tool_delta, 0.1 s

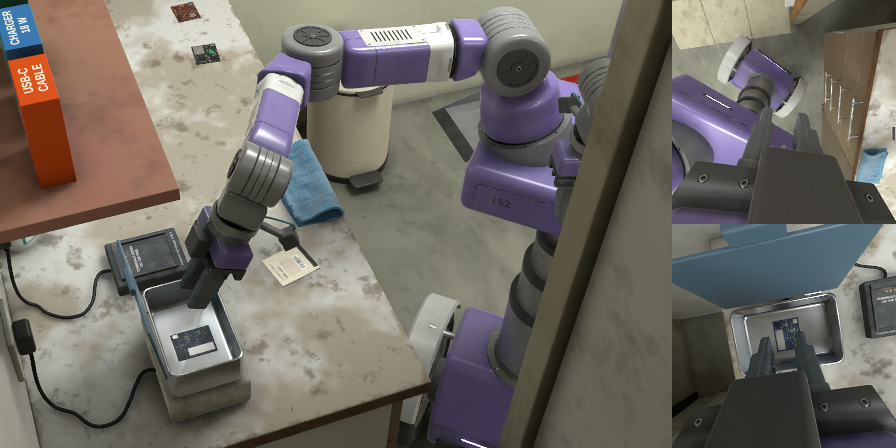R -159 1146 918, -41 90 -16, -36 0 93, 27. L 386 1087 1037, 0 100 0, -100 0 -5, 27. Camera 2164, 3 74 68, 100 -4 0

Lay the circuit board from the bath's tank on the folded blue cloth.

R485500516500487500500 L500500500
